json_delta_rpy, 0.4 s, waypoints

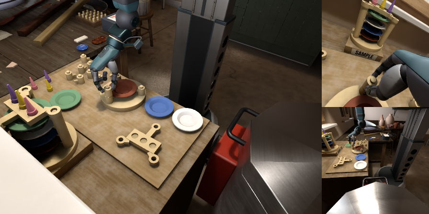R 547 -22 821, 10 22 -97, 92 -39 1, 11, tips 15 28 124, 15 66 125, 7 43 70. Camera 912 448 1294, -60 -40 -70, -60 80 5

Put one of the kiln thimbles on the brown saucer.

{"arm": {"position": {"x": -0.4, "y": -0.9, "z": -3.2}, "grip": 0.15, "thumb": {"thumb_x": 0.1, "thumb_y": -3.2, "thumb_z": 0.1}, "index": {"index_x": 0.0, "index_y": 3.2, "index_z": 0.2}, "middle": {"middle_x": 0.0, "middle_y": 0.0, "middle_z": -0.1}}}
